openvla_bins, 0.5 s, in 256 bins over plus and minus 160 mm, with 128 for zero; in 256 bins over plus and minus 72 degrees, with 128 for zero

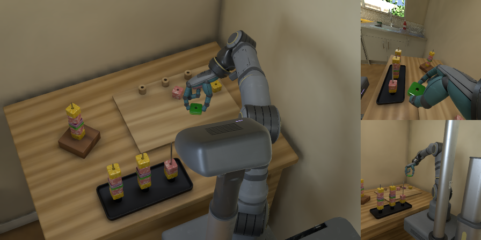R 44 -37 1496, -8 92 38, -99 -11 7, 19, tips 13 17 104, 13 60 105, 6 37 53. Base. Camera 1368, 2 -62 -79

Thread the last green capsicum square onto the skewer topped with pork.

85 181 85 130 103 95 13 128 128 128 128 128 128 128 128 128 128 128 128
